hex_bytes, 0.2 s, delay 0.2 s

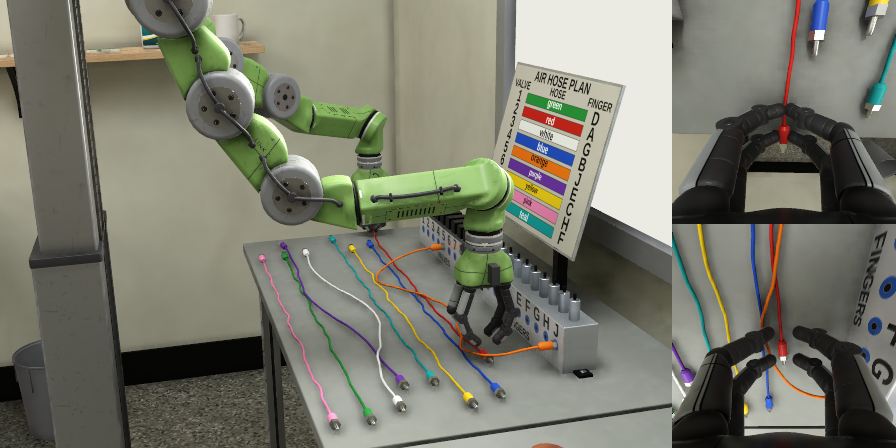R 223 590 1347, 0 100 0, 97 0 22, 19, tips 19 -17 147, 18 18 147, -18 18 147, -18 -18 146. L 64 607 2061, 0 100 0, -98 0 -22, 0, tips 19 7 144, 18 -6 144, -18 -11 145, -18 11 145. Base. Camera 1429, -1 28 96, 100 4 0

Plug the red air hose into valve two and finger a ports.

800800800800800800D96800800800800800800800800800800800800800800800800800800FFF800800800800800800800800800800800800800800800
